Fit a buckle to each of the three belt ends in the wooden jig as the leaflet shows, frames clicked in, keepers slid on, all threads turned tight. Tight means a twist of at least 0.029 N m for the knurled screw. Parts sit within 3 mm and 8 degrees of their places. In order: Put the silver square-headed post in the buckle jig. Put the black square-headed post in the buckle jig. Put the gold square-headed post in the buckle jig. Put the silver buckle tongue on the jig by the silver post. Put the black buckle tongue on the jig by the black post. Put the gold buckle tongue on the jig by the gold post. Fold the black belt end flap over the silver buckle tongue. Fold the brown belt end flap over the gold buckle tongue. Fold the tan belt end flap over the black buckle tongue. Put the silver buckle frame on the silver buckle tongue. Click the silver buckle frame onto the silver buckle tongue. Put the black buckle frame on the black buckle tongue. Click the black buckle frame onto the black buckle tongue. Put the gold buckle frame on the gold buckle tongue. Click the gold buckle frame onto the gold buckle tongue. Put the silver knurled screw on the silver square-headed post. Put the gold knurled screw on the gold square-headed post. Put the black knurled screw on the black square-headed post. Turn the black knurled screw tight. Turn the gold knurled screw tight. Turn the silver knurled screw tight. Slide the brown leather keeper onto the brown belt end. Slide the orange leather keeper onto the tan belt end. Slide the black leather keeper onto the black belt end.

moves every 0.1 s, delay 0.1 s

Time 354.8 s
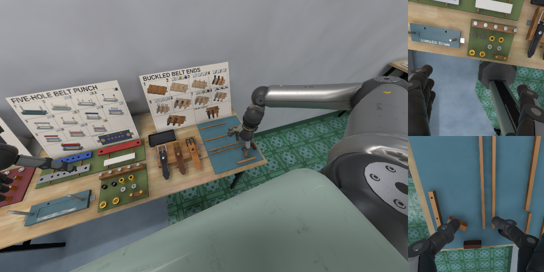C554 R553660354498600503469497595049t500466645i523603629m500533647r477603629e612559323 L389591281500600500592500538126t500576645i523426647m500426647r477426647e367513211 E478554

R545503507
R538506506500502500500
R526510504
R514513501
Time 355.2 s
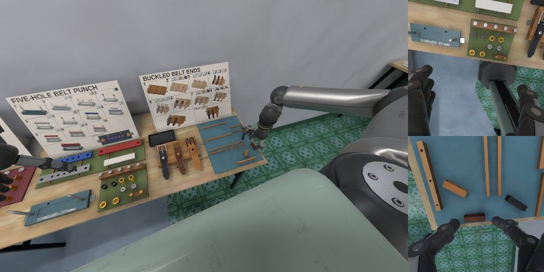C554 R571662357498600503472497596049t500466645i523603629m500533647r477603629e621558313 L389591281500600500592500538126t500576645i523426647m500426647r477426647e366513211 E478554

R504509500
hold
hold
hold
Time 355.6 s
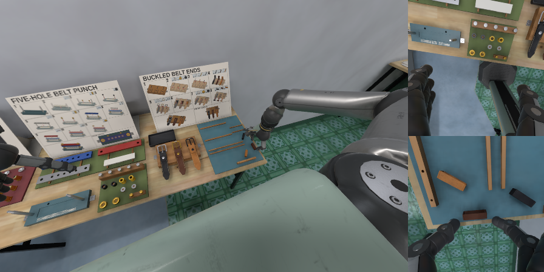C554 R573666357499600503472497596049t500466645i523603629m500533647r477603629e622559312 L389591281500600500592500538126t500576645i523426647m500426647r477426647e367513211 E478554

hold
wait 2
R499499499
hold
hold
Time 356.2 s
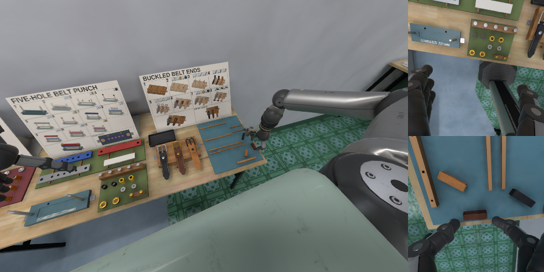C554 R573666357499600503472497596049t500466645i523603629m500533647r477603629e622559312 L389591281500600500592500538126t500576645i523426647m500426647r477426647e367513211 E478554

hold
R499505498501500500500
R499510498
R500511498
R500509499
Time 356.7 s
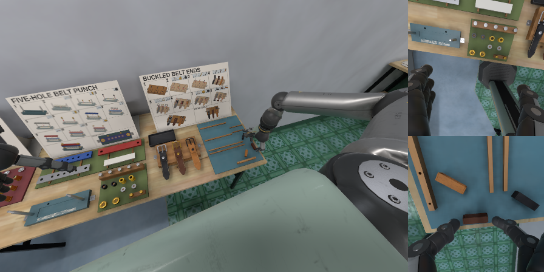C554 R572668357499600503472496596049t500466645i523603629m500533647r477603629e621559312 L389591281500600500592500538126t500576645i523426647m500426647r477426647e367513211 E478554

R501505499
hold
hold
hold
Rt500503500m500497500
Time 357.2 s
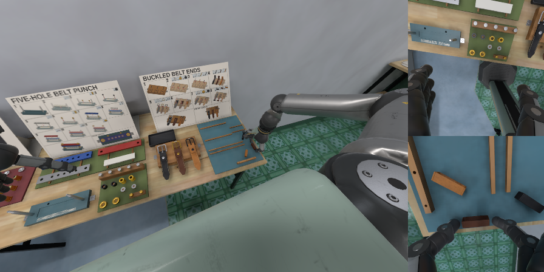C554 R573671357499600503472496596049t500466645i523603629m500533647r477603629e621560313 L389591281500600500592500538126t500576645i523426647m500426647r477426647e367513211 E478554

Rt500505500m500495500
hold
Rt500505500m500495500
Rt500505500m500495500
Rt500501500m500498500
